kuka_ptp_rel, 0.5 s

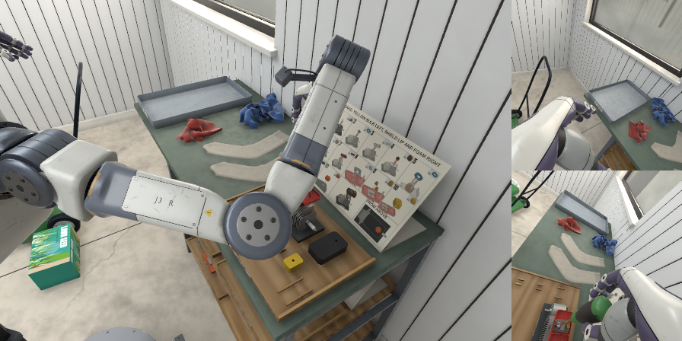R joints -4 78 40 85 95 -94 -34, 423 -594 355, -1 0 -100, 90 43 0, 38, tips 15 20 124, 24 74 126, 6 73 126, -9 39 64, -22 39 58. L joints 47 71 -15 121 80 -73 85, 518 272 437, 25 -72 -64, -91 -41 11, 96, tips 15 12 123, 21 -106 124, 4 -106 125, -13 -107 122, -28 -104 102. Torso joints 790. Camera -219 -630 739, 75 18 -63, 23 -97 0

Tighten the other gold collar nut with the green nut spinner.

R: PTP_REL {A1 -17.98, A2 20.80, A3 -10.68, A4 -18.61, A5 33.99, A6 -3.16, A7 -44.38}
R: GRIP(25.0)
R: SET_thumb({thumb_x -0.1, thumb_y 6.0, thumb_z 0.0})
R: SET_index({index_x 0.0, index_y -8.4, index_z 0.0})
R: SET_middle({middle_x 0.0, middle_y -6.4, middle_z 0.1})
R: SET_ring({ring_x -0.7, ring_y 1.1, ring_z 1.8})
R: SET_little({little_x 0.8, little_y 0.0, little_z 1.1})
L: PTP_REL {A1 0.64, A2 -0.26, A3 -0.22, A4 0.10, A5 -0.10, A6 -0.51, A7 0.25}
SET_torso({t1 -1.3})
